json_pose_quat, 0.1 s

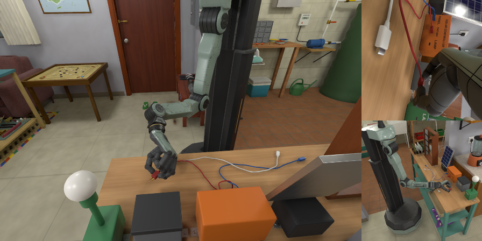R 640 224 55, 79 25 -56, -26 96 6, 6, tips 22 37 128, 24 72 131, 8 53 79, -14 51 70. Base. Camera 837 583 557, -57 -62 -55, -73 68 -1
{"arm": {"position": [0.640, 0.224, 0.055], "rotation": [0.461, -0.100, 0.877, 0.088], "gripper": 0.006, "thumb": [0.022, 0.037, 0.128], "index": [0.024, 0.072, 0.131], "middle": [0.008, 0.053, 0.079], "ring": [-0.014, 0.051, 0.070]}, "base": [0.000, 0.000, 0.000]}

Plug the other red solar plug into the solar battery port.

{"arm": {"position": [0.648, 0.246, 0.064], "rotation": [0.451, -0.169, 0.869, 0.114], "gripper": 0.000, "thumb": [0.022, 0.041, 0.127], "index": [0.025, 0.066, 0.128], "middle": [0.008, 0.053, 0.077], "ring": [-0.014, 0.052, 0.068]}}
